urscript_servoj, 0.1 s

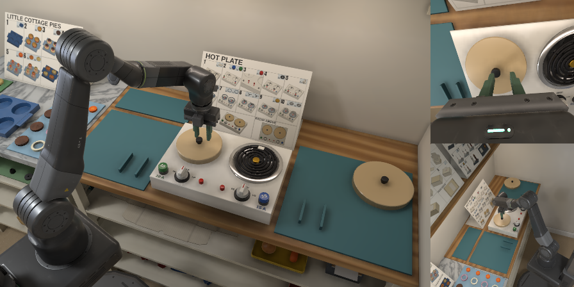R joints 5 40 76 0 64 -22, 591 -107 138, 0 0 -100, 30 -95 0, 34. Torso joints 480. Base. Camera -102 -719 1019, 55 44 -71, 62 -78 -1
servoj([0.0818, 0.6910, 1.3315, -0.0004, 1.1184, -0.3831])
rq_move(177)
set_torso([0.480])
set_base([0.000, 0.000, 0.0000])

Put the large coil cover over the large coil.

servoj([0.0830, 0.6917, 1.3304, 0.0007, 1.1191, -0.3848])
set_base([0.009, -0.028, 0.0000])
